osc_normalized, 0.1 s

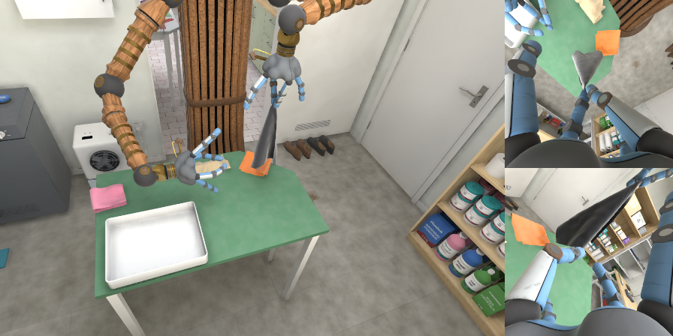R 620 -173 1071, -5 100 -6, 99 6 10, 29, tips 0 -24 179, 146 0 158, 0 24 179, -146 0 158. L 583 42 1300, -1 -2 -100, -100 -7 1, 0, tips 0 6 182, 115 0 177, 0 -9 183, -115 0 177. Base. Camera 1398 -402 1860, -64 30 -70, 34 94 9

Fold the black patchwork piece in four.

[0.000, 0.009, -0.005, 0.039, 0.035, 0.050, 0.71, 0.000, 0.000, 0.000, 0.000, 0.000, 0.000, 0.000, 0.000, 0.000, 0.000, 0.000, 0.000, -0.031, -0.050, 0.015, 0.021, 0.002, -0.023, 1.00, 0.000, 0.000, 0.000, 0.000, 0.000, 0.000, 0.000, 0.000, 0.000, 0.000, 0.000, 0.000, 0.000, 0.000, 0.000]
